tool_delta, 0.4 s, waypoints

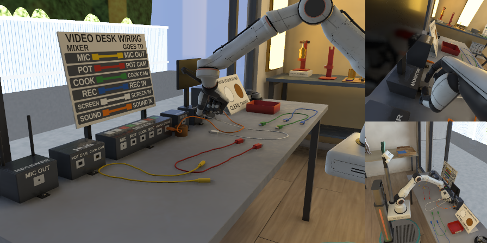R 93 340 1399, -26 94 22, 60 -2 80, 4, tips 25 48 154, 28 84 157, 9 64 89, -15 62 79, -31 59 72. Base. Camera 372, 0 25 97, 100 0 0

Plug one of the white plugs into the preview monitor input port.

R496500499500500500496t503518492i501481490m500500500r500500500l501500500 B500500500
